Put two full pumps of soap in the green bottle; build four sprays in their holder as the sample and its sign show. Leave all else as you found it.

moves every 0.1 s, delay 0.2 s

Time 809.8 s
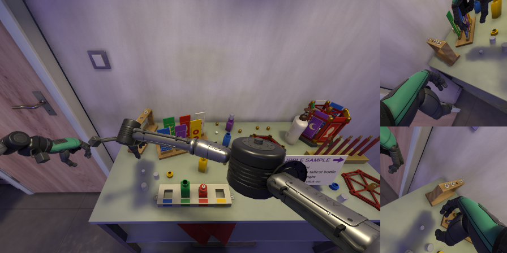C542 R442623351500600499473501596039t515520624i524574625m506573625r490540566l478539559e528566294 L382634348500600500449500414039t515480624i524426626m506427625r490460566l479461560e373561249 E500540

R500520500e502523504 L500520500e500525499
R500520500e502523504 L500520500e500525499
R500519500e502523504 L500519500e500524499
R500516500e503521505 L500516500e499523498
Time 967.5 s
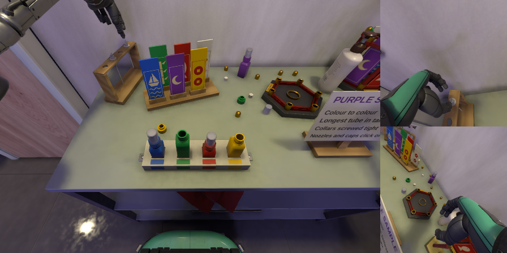C553 R627542341500600500451500587038t515520624i523573625m506573625r490540566l479539560e616538257 L435557405511598519533514407033t515477625i524430626m506430625r490460566l479461559e413532293 E500540

L500504500t500494500i500505500m500505501
L500512501m500505501
L500518501m500505500
L500517501500499499500t500494499i499504499m500503499
L499515500t500499500i500501500m500501500
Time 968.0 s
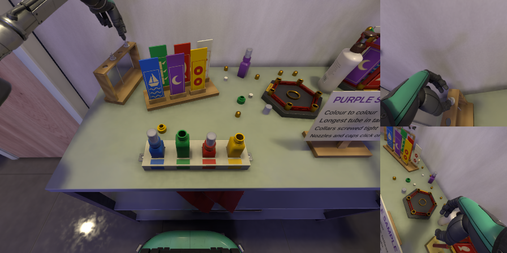C553 R627542341500600500451500587038t515520624i523573625m506573625r490540566l479539560e616538257 L435562405511598519533514407023t515472625i524434626m506434626r490460566l479461559e413534293 E500540

L499513500500500500500m501500500
L500511499t500502500i500499500
hold
hold
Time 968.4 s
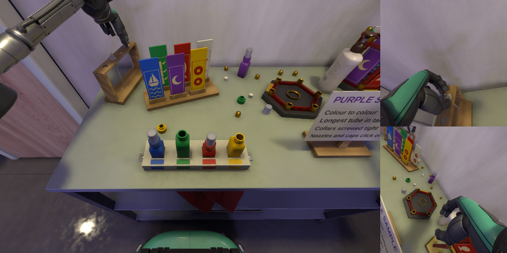C553 R627542341500600500451500587038t515520624i523573625m506573625r490540566l479539560e616538257 L434568405511598519534514407020t515470624i524436626m507435626r490460566l479461559e412537292 E500540

hold
L500502501t500499501i500503500m500503500
L500503501t500497501i500505500m500506500
L500503501t500496500
Lt500494500i500505500m500506500
Lt500494500i500505500m500506500
